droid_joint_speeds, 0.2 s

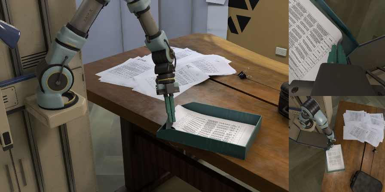R joints 18 30 -5 128 -46 33 135, 489 -378 809, -19 -39 -90, -90 44 0, 2. Torso joints 595. Camera -365 -1265 1520, 57 69 -44, 76 -65 -4

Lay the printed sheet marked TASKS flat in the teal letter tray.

[-0.05, 0.21, -0.10, -0.06, -0.10, -0.13, 0.13, 0.93, 0.000]
